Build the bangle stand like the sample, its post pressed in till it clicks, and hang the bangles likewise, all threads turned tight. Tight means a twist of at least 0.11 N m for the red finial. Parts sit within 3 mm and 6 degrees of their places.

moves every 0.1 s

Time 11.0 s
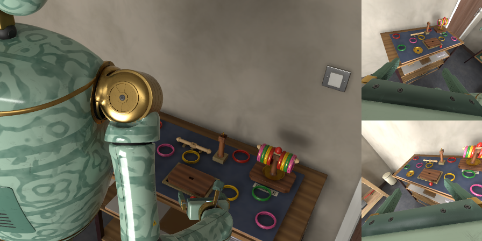C537 R525740472484542589599507514110e491681378 L406731521577552536540505408110e326680443

hold
R499499502499497497500 L502500501503502502500
R498499506498493491500 L506500503507505506500
R498498510497488485500 L510499506513508510500
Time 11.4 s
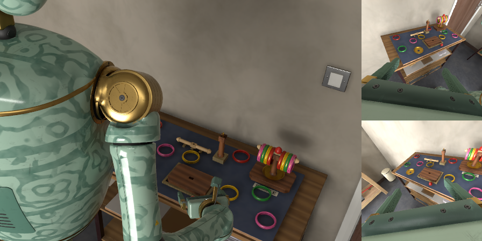C537 R525740474482546587598499521110e492681378 L407731522576554536535514407110e327680444

R499497514495483478500 L514499509518512514500
R500496516495479472500 L516498512522514518500
R500496517495476469500e521500509 L518497513525516520500
R501495516495476466500e518501510 L517496514527516522500
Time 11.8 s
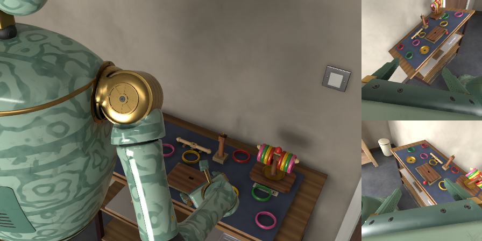C537 R525738481478562576578464552110e501680380 L415730527570559541506552415110e332683448

R504494516495477465500e516501510 L517495515527516522500
R505494514495477464500e512502511 L517494516527516523500
R505494514496477464500e508503512 L517493515527515523500
R506492514497478464500e505503512 L516493514527514523500
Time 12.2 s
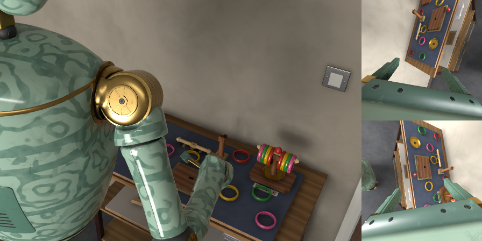C537 R527736487491576565528440575110e507681385 L422727533561561551468578446110e340687451

R508490515497479464500e503504512 L516493513527515523500
R509488515497480463500 L516492513527515523500
R507488514497480463500 L516491513526514523500
R506487514498480463500 L516491513526514523500
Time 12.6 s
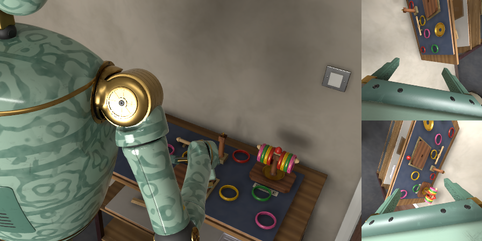C537 R531731493514578561471445578110e508683389 L430724539554556563434575489110e347689454

R507485515499480462500 L516491512527515524500
R506483516499480463500 L516490511527515523500
R503482516499480463500 L516490511527515522500
R502482517500480463500e511497503 L516491510527515522500
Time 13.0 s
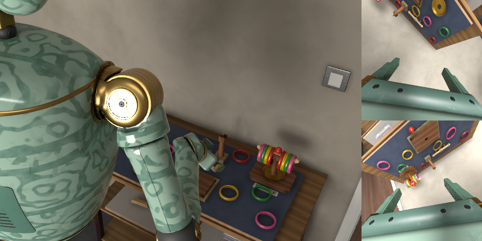C537 R533723500536566566426477563110e509683392 L437720543552544573417545533110e351690459

R502482518501479464500 L516491509527516522500
R501483518502477465500 L516491509527516522500e499497520
R499484518502476465500 L516491509527516522500
R497484518502475465500 L517491509527517522500
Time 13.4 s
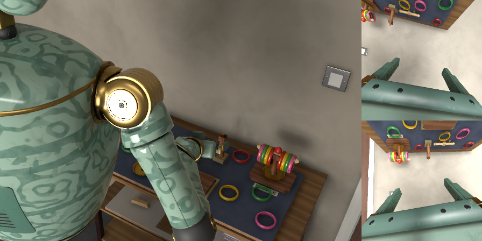C537 R533716508540545580408522533110e517681393 L444716547558531575421498562110e351689467

R495485518502475466500 L517492508527518521500
R494486518501473467500 L516493508527518521500
R494486519501472468500e533481513 L516494507526518521500
R494487519501472469500e534479516 L517494508526519521500
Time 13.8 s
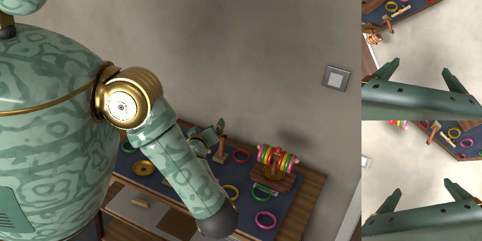C537 R530710517522529593424565498110e529674397 L452714550570520568448449569110e352686476

R494489518500471470500 L517494508525519521500
R495490517499471470500 L517495508525520521500
R497490516499470470500 L518495508525521521500
R497489515498469471500 L517496508524521521500
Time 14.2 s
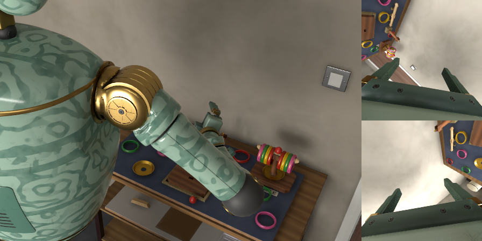C537 R528707524492528596468590471110e542665404 L460712553583519552488415551110e354681488

R497488514497469472500 L516497508523521522500
R498486514496470472500 L516498508522521522500
R500484513494470471500 L516498509521522522500
R501484511493472472500 L516497508520523523500e515469535
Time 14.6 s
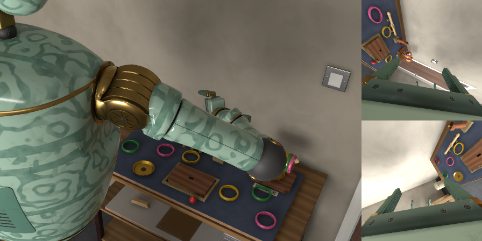C537 R528701530466545583524589461110e554650416 L467711556589532533528405516110e357670504

R501486509492475473500 L516497507520523524500e519466534
R500489508490478474500 L515498505519523525500
R500491507489482475500 L514498505518522526500
R500494506489486475500 L511499505517521527500
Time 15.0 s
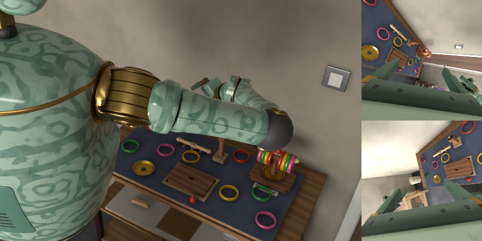C537 R528697533465570563565566463110e558639428 L473711558581556517559423474110e367655517

R501495506489490474500 L509498505517520528500
R504495506490493473500 L507498505517518529500
R506494505491495473500 L505497505517516531500
R507494504492498473500 L503497503516514530500
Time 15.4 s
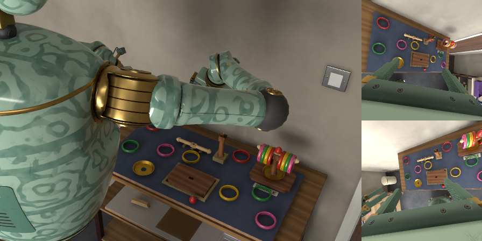C537 R530695536491587548588529463110e557634439 L476711561555582517572464440110e383638523

R507494502494500475500 L501496501515511528500
R506493502496501479500 L499495502513508523500
R505492502498502484500 L498494503510505517500
R503494502500501490500 L498495502506503510500
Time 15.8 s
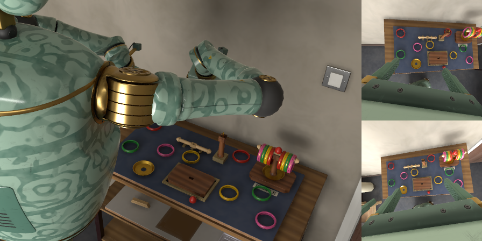C537 R533692537517589543592502461110e554631448 L475709563532590529570498429110e396628522

hold
hold
R499499499
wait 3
L500499499
hold
hold
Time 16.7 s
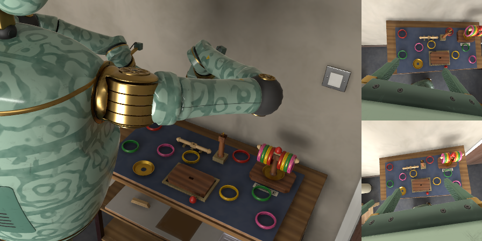C537 R533692537518588544592500461110e554631448 L475708563530591529570500428110e398627521

hold
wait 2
Re500505500 Le500500501
Re501507500 Le499501502
Re501507501 L500499499e498502503
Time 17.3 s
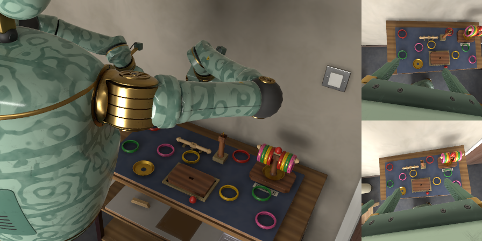C537 R533692537518588544592500461110e554632448 L475709562530591529570500428110e398627522

R500498500e501506501 Le497503503
Re501508500 Le497504503
Re501509500 Le497505503
R499499499e501510501 Le496505503
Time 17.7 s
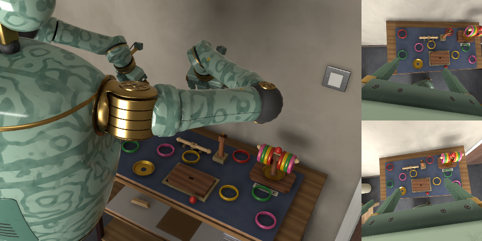C537 R533692537518588544592500461110e555636448 L475708562530591529570500428110e396629523

Re502511501 Le496506503
Re501512501 L500498500e495506503
Re501512501 L500498499e496507502
Re501511501 Le497506501
